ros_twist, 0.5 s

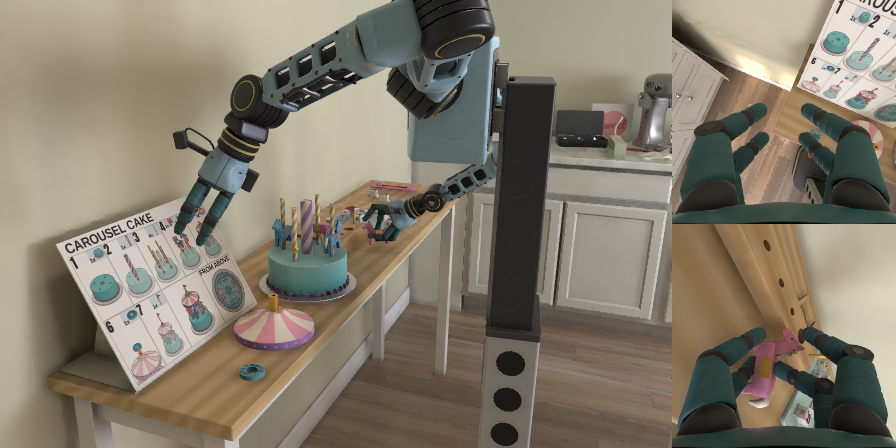R 304 -449 928, 85 -16 -51, 41 -41 81, 37, tips 19 -26 131, 19 27 131, -19 -6 121, -19 -36 131. L 384 457 1195, 48 13 -87, 26 -97 1, 34, tips 19 25 131, 19 -25 131, -19 -25 131, -19 25 131. Base. Camera -85 1294 1483, 27 -92 -29, -96 -28 0

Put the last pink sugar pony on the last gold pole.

right_twist: {linear: {x: -0.008, y: -0.024, z: -0.005}, angular: {x: -0.43, y: -0.18, z: 0.20}}
right_gripper: {position: 0.037}
right_thumb: {thumb_x: 0.000, thumb_y: 0.000, thumb_z: 0.000}
right_index: {index_x: 0.000, index_y: 0.000, index_z: 0.000}
right_middle: {middle_x: 0.000, middle_y: 0.000, middle_z: 0.000}
right_ring: {ring_x: 0.000, ring_y: 0.000, ring_z: 0.000}
left_twist: {linear: {x: 0.000, y: 0.001, z: 0.000}, angular: {x: 0.00, y: 0.00, z: 0.00}}
left_gripper: {position: 0.034}
left_thumb: {thumb_x: 0.000, thumb_y: 0.000, thumb_z: 0.000}
left_index: {index_x: 0.000, index_y: 0.000, index_z: 0.000}
left_middle: {middle_x: 0.000, middle_y: 0.000, middle_z: 0.000}
left_ring: {ring_x: 0.000, ring_y: 0.000, ring_z: 0.000}
cmd_vel: {linear: {x: 0.000, y: 0.000}, angular: {z: 0.000}}
